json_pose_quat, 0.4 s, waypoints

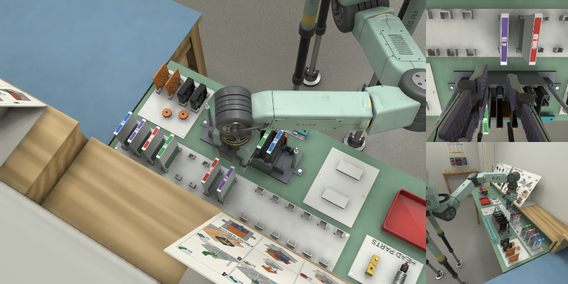R 688 -138 146, -1 0 -100, -15 -99 0, 24. Base. Camera 1029 35 1146, -33 -22 -92, -39 92 -9
{"arm": {"position": [0.688, -0.138, 0.146], "rotation": [0.000, 0.997, -0.074, -0.005], "gripper": 0.024}, "base": [0.000, 0.000, 0.000]}

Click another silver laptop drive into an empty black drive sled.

{"arm": {"position": [0.731, -0.154, 0.130], "rotation": [0.000, 0.997, -0.074, 0.001]}}
